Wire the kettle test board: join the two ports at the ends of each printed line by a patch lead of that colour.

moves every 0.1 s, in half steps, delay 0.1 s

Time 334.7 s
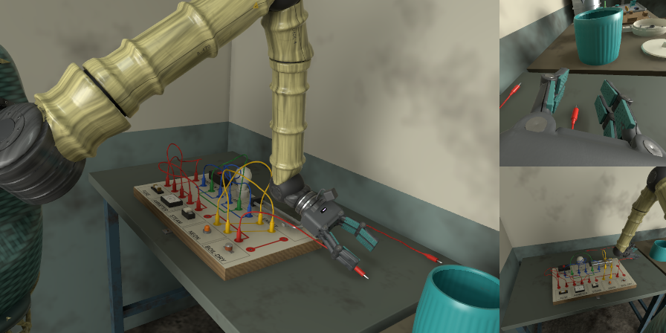C519 R570622467571543444430541442059e512483465

hold
hold
R501504507495496510493
R502508514489492521479
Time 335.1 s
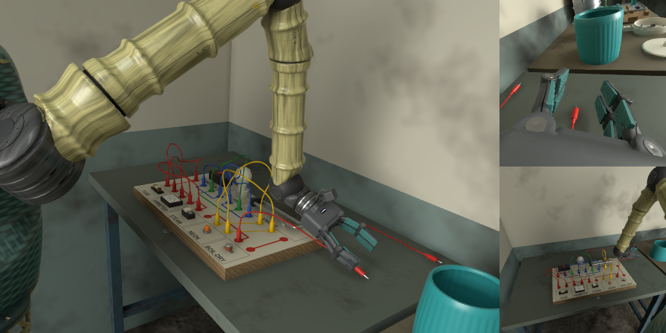C519 R570622467571543445430540441059e512483465

R504514523483490532500e511504488
R507518526480490537483e515510484
R507522526478490538500e518516490
R506526522481492536500
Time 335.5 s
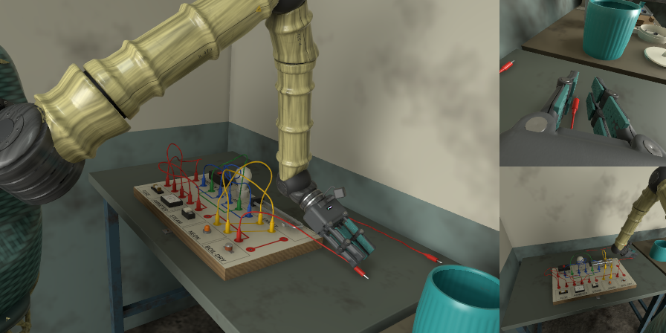C519 R571625472564552443428515433026e514484463

R502528514487496522500
R501528507497498508500
R500518503
hold
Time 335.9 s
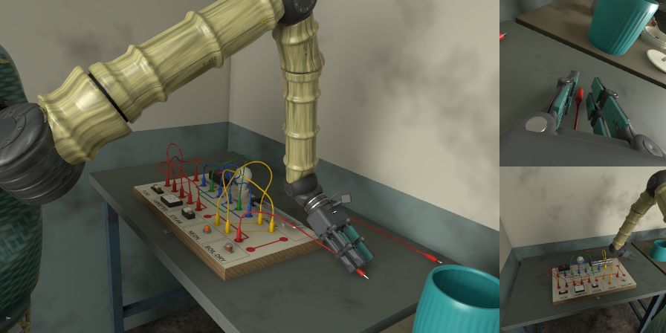C519 R572631475558557441429500430026e517489464

hold
hold
hold
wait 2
R497498500
